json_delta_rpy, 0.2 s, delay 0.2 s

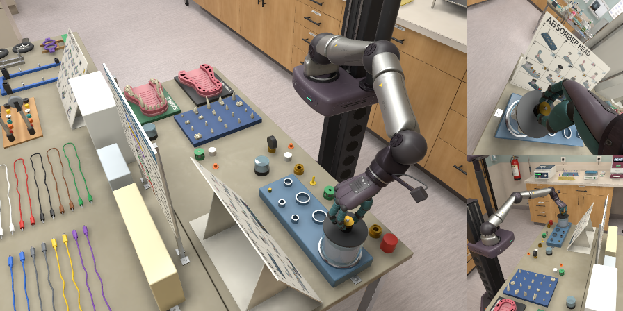R 361 646 174, 0 0 -100, 99 -11 0, 21, tips 14 29 124, 24 64 125, 4 66 125, -10 43 56, -22 42 51. Base. Camera 793 1079 923, -23 -70 -67, -94 35 -5

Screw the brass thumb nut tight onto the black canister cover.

{"arm": {"position": {"x": 0.9, "y": -0.3, "z": 0.5}, "rotation": {"roll": 0.1, "pitch": 0.0, "yaw": 1.2}, "grip": 0.28, "thumb": {"thumb_x": -4.2, "thumb_y": -11.4, "thumb_z": 2.0}, "index": {"index_x": 0.7, "index_y": 7.3, "index_z": 1.2}, "middle": {"middle_x": -0.6, "middle_y": 8.7, "middle_z": 1.7}}}
